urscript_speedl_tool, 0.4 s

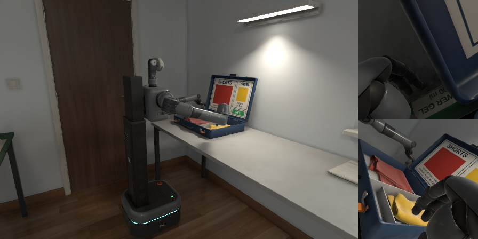R 271 402 1445, 3 90 43, 8 -43 90, 39, tips 17 19 123, 26 75 125, 6 75 124, -15 75 121. L 300 519 2265, 20 97 -14, -89 12 -45, 68, tips 16 -5 124, 27 -89 125, 6 -89 125, -16 -89 121. Base. Camera 561, 0 26 97, 100 0 0

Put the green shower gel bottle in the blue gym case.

speedl(in_tool([0.000, 0.000, 0.000, 0.00, 0.00, 0.00]), a=5) # right
rq_move(150) # right
set_thumb([0.000, 0.000, 0.000]) # right
set_index([0.000, 0.000, 0.000]) # right
set_middle([0.000, 0.000, 0.000]) # right
set_ring([0.000, 0.000, 0.000]) # right
speedl(in_tool([-0.002, 0.004, 0.023, -0.02, -0.01, 0.00]), a=5) # left
rq_move(74) # left
set_thumb([0.000, 0.000, 0.000]) # left
set_index([0.000, 0.000, 0.000]) # left
set_middle([0.000, 0.000, 0.000]) # left
set_ring([0.000, 0.000, 0.000]) # left
set_base([0.000, 0.000, 0.000])
